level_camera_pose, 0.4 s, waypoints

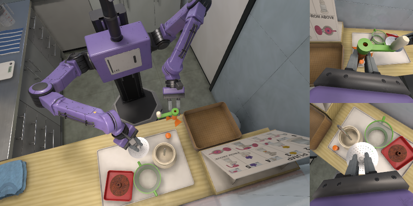R -107 775 184, 40 88 -24, -51 0 -86, 20. L 65 720 323, 4 60 -80, -100 0 -5, 23. Base. Camera 950, -3 88 46, 100 4 0
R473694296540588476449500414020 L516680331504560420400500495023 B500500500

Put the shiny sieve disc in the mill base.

R502685294543588481460500408000 L516680331504560420400500495000
